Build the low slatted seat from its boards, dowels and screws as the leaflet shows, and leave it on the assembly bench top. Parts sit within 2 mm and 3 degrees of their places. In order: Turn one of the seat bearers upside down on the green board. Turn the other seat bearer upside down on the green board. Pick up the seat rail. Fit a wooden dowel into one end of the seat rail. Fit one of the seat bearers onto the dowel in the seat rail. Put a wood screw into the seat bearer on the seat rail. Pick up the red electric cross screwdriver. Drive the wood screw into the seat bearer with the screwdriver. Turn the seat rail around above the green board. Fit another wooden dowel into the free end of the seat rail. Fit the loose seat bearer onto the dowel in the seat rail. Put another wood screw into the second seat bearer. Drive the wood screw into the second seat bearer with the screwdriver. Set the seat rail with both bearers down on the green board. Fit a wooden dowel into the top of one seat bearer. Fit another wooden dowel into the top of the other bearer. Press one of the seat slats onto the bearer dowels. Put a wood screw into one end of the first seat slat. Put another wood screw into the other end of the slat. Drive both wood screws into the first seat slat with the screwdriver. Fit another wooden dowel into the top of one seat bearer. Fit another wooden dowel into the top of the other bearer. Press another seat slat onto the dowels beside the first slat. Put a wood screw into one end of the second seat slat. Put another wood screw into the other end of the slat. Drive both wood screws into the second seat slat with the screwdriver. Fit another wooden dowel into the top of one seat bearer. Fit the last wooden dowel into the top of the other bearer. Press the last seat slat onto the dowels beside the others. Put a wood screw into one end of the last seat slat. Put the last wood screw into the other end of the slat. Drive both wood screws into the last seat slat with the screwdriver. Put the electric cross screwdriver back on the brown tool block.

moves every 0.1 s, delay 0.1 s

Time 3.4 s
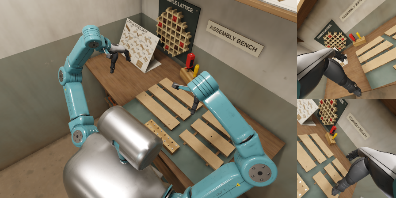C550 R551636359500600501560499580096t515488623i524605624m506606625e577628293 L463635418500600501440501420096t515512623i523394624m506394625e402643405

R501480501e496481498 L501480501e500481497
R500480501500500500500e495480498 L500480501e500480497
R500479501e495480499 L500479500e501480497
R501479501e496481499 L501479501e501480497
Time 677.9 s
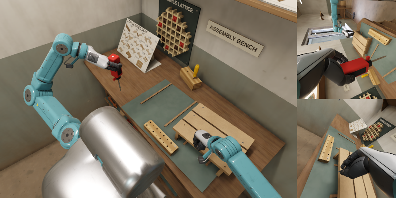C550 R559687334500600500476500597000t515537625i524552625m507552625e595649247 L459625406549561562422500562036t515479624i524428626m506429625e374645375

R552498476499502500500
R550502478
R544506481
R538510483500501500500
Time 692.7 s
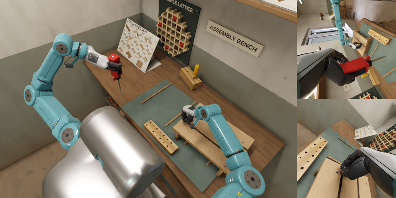C550 R550699378500600500455500589000t515537624i524552625m507550625e580656288 L459625406549561562422500562036t515479624i524428626m506429625e374645375

hold
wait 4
R500498500
R501497500
R500495500
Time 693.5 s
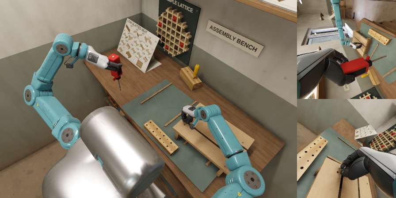C550 R550699378500600501455500589000t515537624i524552625m507550625e580656288 L459625406549561562422500562036t515479624i524428626m506429625e374645375

R500495500499500500500
R499495500498500498500
R500496500496500495500
R499498500494500493500e494485509
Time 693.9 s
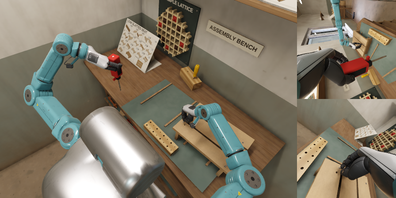C550 R550697378501600499455501589000t515537624i524552625m507550625e580655288 L459625406549561562422500562036t515479624i524428626m506429625e374645375

R498499501493500491500
R498500501493500490500t499501500i499499500
R498500501492500489500
R498500501492500490500
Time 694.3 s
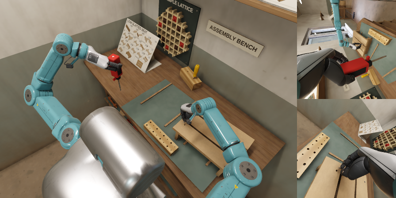C550 R550697377513599490456515589000t515537624i524552625m507550625e576649293 L459625406549561562422500562036t515479624i524428626m506429625e374645375

R498500501493500491500
R499500500495500493500t501502499
R500500500497500495500
hold
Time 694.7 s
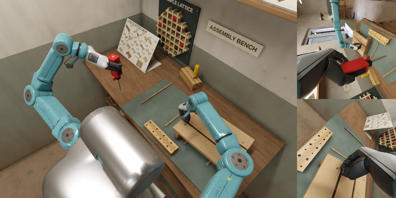C550 R550697377526595480459529586000t515537624i524552625m507550625e571645299 L459625406549561562422500562036t515479624i524428626m506429625e374645375

Rt500502500
hold
hold
hold
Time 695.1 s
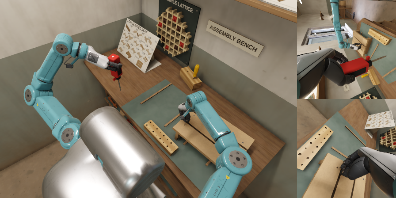C550 R550697377528594479460531586000t515537624i524552625m507550625e570645300 L459625406549561562422500562036t515479624i524428626m506429625e374645375

hold
hold
R499501500497500498500
R498502500494500497500
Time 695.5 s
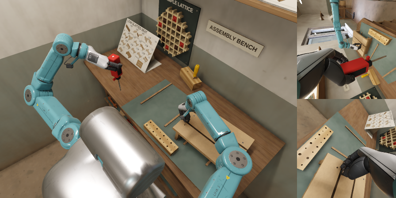C550 R550697377528594479460531586000t515537624i524552625m507550625e570645300 L459625406549561562422500562036t515479624i524428626m506429625e374645375

R497502500493500496500
R498502500493500495500
R499503500
R500504500
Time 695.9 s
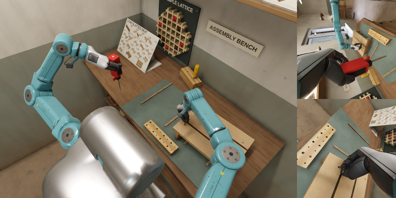C550 R549697377533589470462542582000t515537624i524552625m507550625e564644304 L459625406549561562422500562036t515479624i524428626m506429625e374645375

hold
R500502499
hold
R500500500
